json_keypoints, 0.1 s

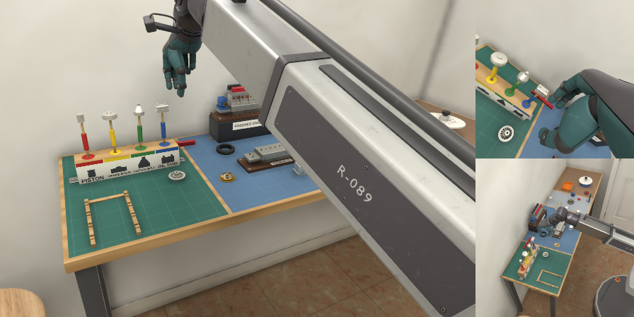R 729 274 245, -1 0 -100, 96 27 -1, 42, tips 15 19 122, 24 76 123, 7 76 123, -9 31 78, -18 32 70. Base. Camera -29 282 475, 86 -18 -48, -18 -98 4
{"arm": {"points": [730.3, 274.7, 364.9, 699.5, 265.8, 245.2, 758.8, 282.4, 244.5], "thumb": [14.9, 19.4, 122.3], "index": [23.9, 75.9, 123.0], "middle": [6.5, 76.1, 123.2], "ring": [-8.5, 31.0, 78.1], "little": [-18.0, 32.0, 70.0]}, "base": [0.0, 0.0, 0.000]}

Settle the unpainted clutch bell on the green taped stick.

{"arm": {"points": [751.7, 306.7, 357.4, 720.7, 297.8, 237.7, 780.5, 314.6, 237.1], "thumb": [15.0, 19.0, 122.3], "index": [23.9, 76.2, 123.0], "middle": [6.5, 76.3, 123.2], "ring": [-8.9, 31.4, 77.8], "little": [-17.6, 32.4, 70.1]}, "base": [0.0, -0.1, 0.000]}
